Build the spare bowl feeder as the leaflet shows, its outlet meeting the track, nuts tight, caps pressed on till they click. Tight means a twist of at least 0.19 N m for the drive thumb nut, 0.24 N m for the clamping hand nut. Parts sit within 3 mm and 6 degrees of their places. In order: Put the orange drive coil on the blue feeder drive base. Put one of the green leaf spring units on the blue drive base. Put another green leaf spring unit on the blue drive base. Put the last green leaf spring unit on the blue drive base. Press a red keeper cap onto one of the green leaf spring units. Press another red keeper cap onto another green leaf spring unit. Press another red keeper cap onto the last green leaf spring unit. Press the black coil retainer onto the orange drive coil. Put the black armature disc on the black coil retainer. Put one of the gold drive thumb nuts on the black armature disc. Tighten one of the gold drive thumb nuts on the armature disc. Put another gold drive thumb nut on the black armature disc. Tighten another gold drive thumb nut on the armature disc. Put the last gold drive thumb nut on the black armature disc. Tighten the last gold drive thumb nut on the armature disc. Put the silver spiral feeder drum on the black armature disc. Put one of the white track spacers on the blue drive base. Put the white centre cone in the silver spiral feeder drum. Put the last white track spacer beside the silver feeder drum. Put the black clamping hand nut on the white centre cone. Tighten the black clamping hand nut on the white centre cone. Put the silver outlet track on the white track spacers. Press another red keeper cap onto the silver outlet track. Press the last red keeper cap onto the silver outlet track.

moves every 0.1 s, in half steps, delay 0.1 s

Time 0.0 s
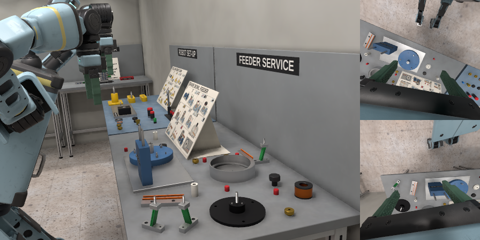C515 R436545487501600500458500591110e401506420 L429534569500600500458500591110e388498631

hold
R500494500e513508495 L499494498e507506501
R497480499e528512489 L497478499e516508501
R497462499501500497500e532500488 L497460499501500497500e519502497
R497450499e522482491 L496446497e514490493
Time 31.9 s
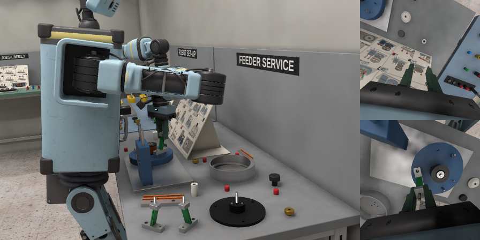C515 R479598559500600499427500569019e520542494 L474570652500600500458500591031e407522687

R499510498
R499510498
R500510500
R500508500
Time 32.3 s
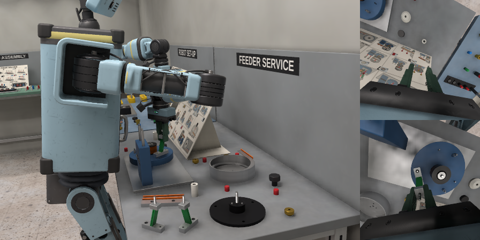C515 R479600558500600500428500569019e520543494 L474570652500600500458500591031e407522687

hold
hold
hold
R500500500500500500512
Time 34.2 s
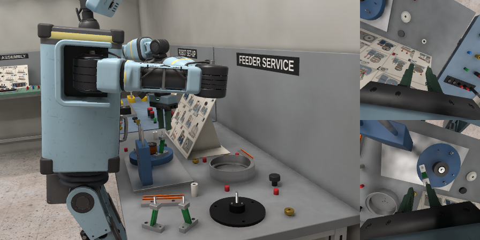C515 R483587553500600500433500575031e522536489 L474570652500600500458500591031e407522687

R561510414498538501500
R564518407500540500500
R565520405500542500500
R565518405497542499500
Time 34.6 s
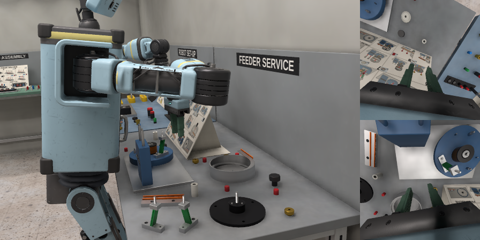C515 R496589535499600500457499590039e520536465 L474570652500600500458500591031e406522687

R566518406497542499500e454490391
R564520407500540500500
R566520406500540500500
R565520405497542499500
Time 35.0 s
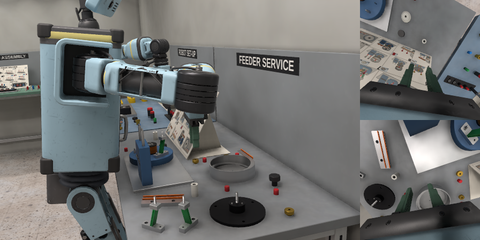C515 R510593515499600501487499599039e510535440 L474570652501600500458500591031e406521687

R565518409497540499500
R562520413499538498500
R553520424499534498500
R541518440500526500500
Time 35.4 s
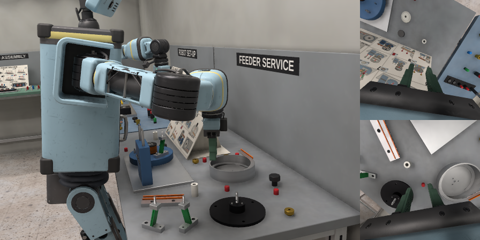C515 R524597496500600500516500599039e499534425 L474570652500600500458500591031e406521687

R527516461500516500500
R513510482499508498500
R503506494
R501502497500502500500
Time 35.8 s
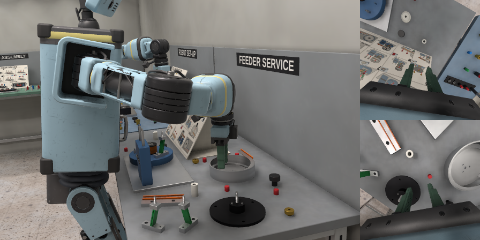C515 R529600489500600500527500596039e494534421 L474570652500600500458500591031e406521687

R500502500
hold
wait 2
B499500500
B492499500
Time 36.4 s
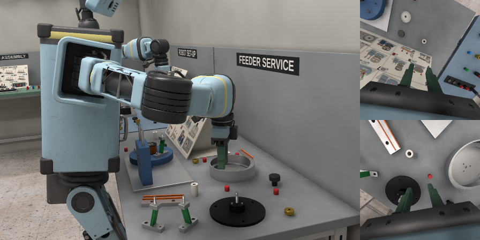C515 R529600489500600500527500596039e494534421 L474570652500600500458500591031e407521687

B480497500
B466495500
B453493500
B444492500
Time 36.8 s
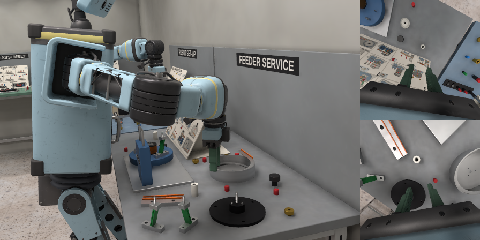C515 R520600485499600500527500596039e487534418 L466570648500600500458500591031e400521684

B440491500
B440491500
B443491500
B449492500
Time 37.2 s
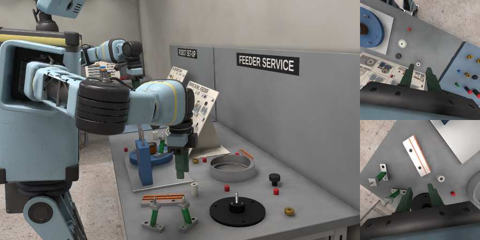C515 R496600474500600500527500596039e464534407 L441570637500600500458500591031e376521674

B460494500
B473496500
B487498500
hold
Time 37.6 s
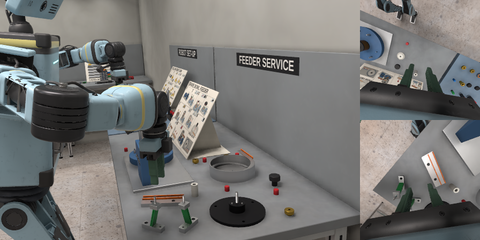C515 R480600467500600501527499596039e447534400 L426569630501600500458500591031e360521666

hold
hold
hold
hold
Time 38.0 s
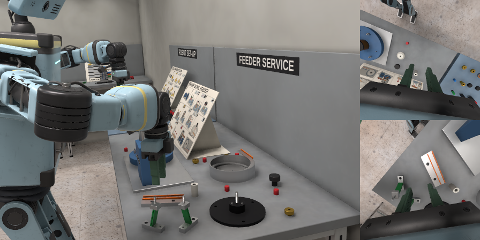C515 R482600468500600500527500596039e447534399 L427570630500600500458500591031e359521666

hold
hold
R506500494500502500500
R512498484500508500500
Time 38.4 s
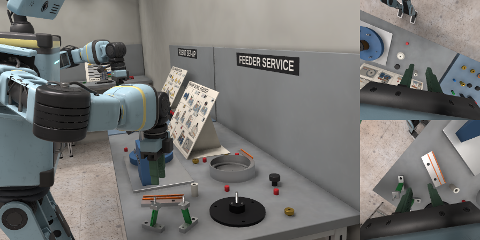C515 R482600467500600500527500596039e447534399 L427570630500600500458500591031e359521666

R527496465500516500500
R542494446500524500500
R554494431500532500500
R559496423499536498500
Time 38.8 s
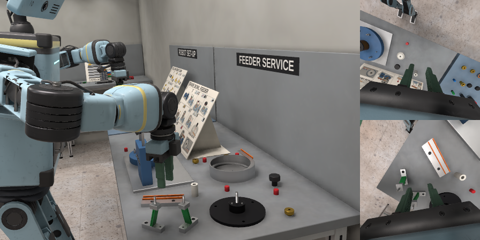C515 R488599459500600501541500591039e444534397 L427570630500600500458500591031e359521666

R550500433497530499500
R537504451498522501500
R523504472500514500500
R511504487
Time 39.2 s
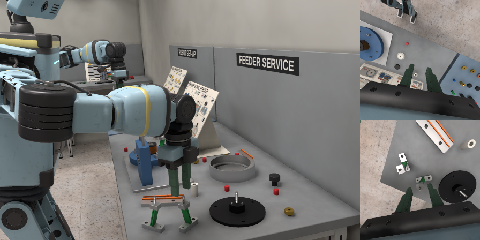C515 R498599446499600500558500581039e442533395 L427570630500600500458500591031e359521666

R504502495499502498500
hold
hold
hold
hold
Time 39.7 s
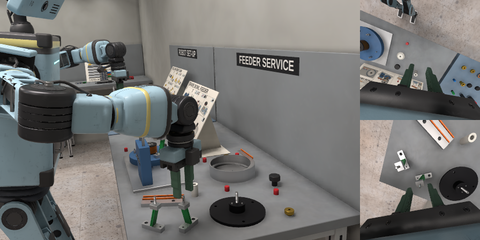C515 R499600445500600500560500580039e442533395 L427570630500600500458500591031e359521666

R500506500
R500516500
R500530500500498500500
R500542500
R500544500
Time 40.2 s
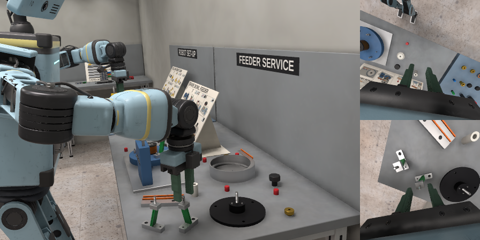C515 R499603445500600500559500581039e442534396 L427570630500600500458500591031e359521666

R499540498
R497528499
R498514501
R500504500
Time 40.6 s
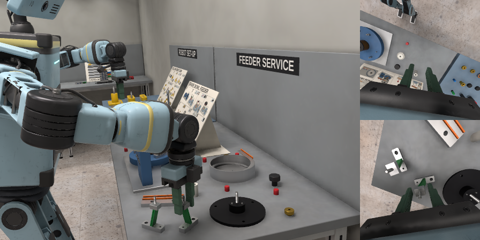C515 R499611445500600500559500581039e443537396 L427570630500600500458500591031e359521666

hold
R500500500500500500461
hold
hold
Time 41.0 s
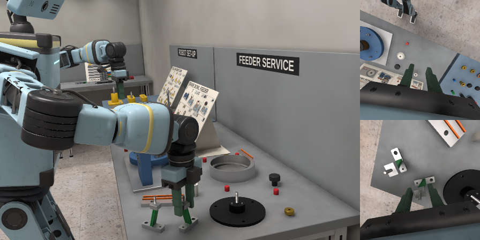C515 R499612445500600500559500581033e443537397 L427570630500600500458500591031e359521666

hold
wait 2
R500496500
R501490502
R502476512500496500500
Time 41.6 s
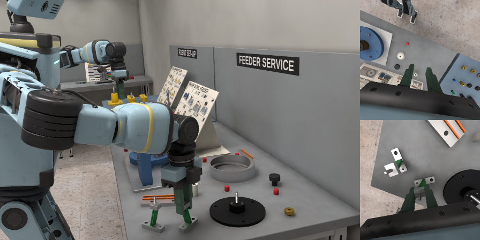C515 R499611445500600500559500581023e443537397 L427570630500600500458500591031e359521666

R502466529500492500500
R504460554500486500500e526490520
R507458578500482500500e541492535
R507460598500476500500e550498548
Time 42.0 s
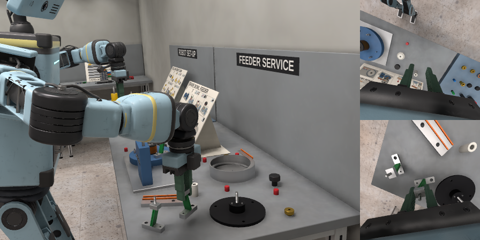C515 R500604453500600500553500585023e446535398 L427570630500600500458500591031e359521666

R505462608500474500500e555500557
R501466613500472500500
R497470615501470502500
R492472617503470501500
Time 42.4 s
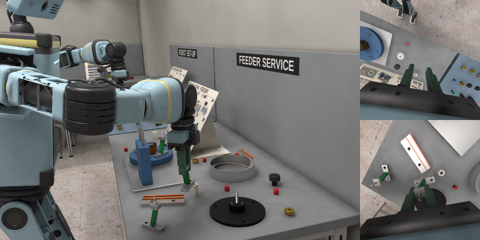C515 R500596477500600499535500594023e457535410 L427570630500600500458500591031e359521666

R487476616502470499500
R478478616502468499500
R472478614500468500500
R462478613500468500500e534490586
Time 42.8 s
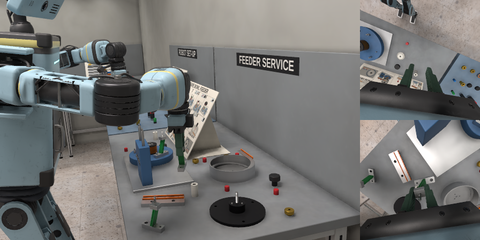C515 R496591501500600500512500599023e467536427 L427570630500600500458500591031e359521666

R453480608500468500500
R445480606503468501500
R438480601503468501500
R431480596502472499500
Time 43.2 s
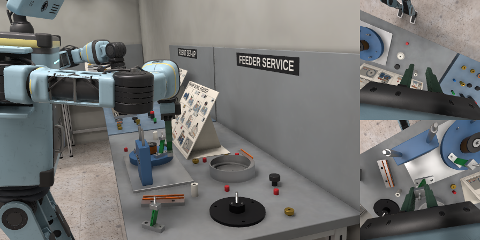C515 R485587524500600500488500599023e473534446 L427570630500600500458500591031e359521666

R424482592500480500500
R422490589500488500500
R419498586501492502500
R420508579
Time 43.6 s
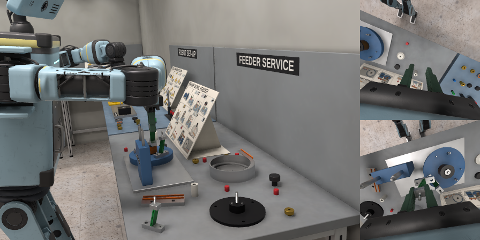C515 R469584544501600500475500597023e474533465 L427570630500600500458500591031e359521666

R422518571
R437522556
R454520540
R474514523
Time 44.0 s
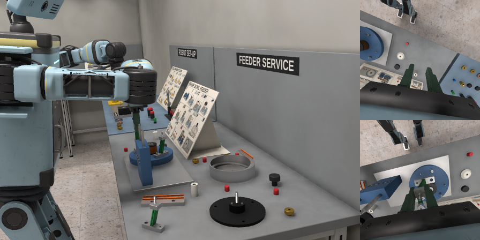C515 R454588558500600500474500596023e472536481 L427570630500600500458500591031e359521666

R490508510
R497504504
hold
hold
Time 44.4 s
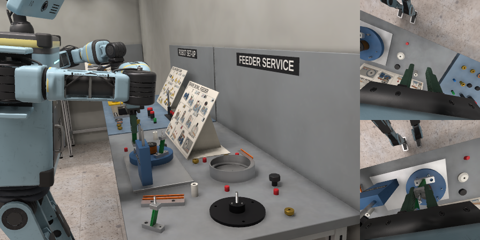C515 R451590560500600500474500596023e470537485 L427570630500600500458500591031e359521666

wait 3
R499502498
R499506498
R499510498
R501510497
